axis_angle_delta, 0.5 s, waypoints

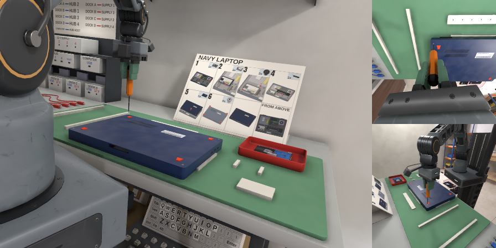R 522 319 171, 0 0 -100, 36 -93 0, 18. Base. Camera -9 -317 257, 78 57 -27, 61 -78 12

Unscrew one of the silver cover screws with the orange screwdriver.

position: 4.5 -4.1 0.0; rotation: 0.00 0.00 -1.00 40.5; gripper: 0.8
base: 0.0 0.0 0.0
